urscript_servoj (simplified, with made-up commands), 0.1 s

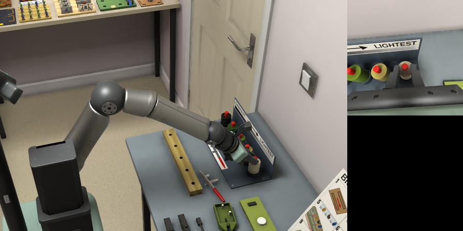R joints 104 23 5 102 27 11 -34, -47 -651 86, 0 -71 -70, -100 0 0, 24. Torso joints 335. Base. Camera -1084 -27 1241, 74 -24 -63, -30 -95 1
servoj([1.8170, 0.4079, 0.0913, 1.7793, 0.4660, 0.1970, -0.6014])
rq_move(200)
set_torso([0.335])
set_base([0.000, 0.000, 0.0000])

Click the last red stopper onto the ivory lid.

servoj([1.8061, 0.4009, 0.0779, 1.7742, 0.4609, 0.2088, -0.5921])
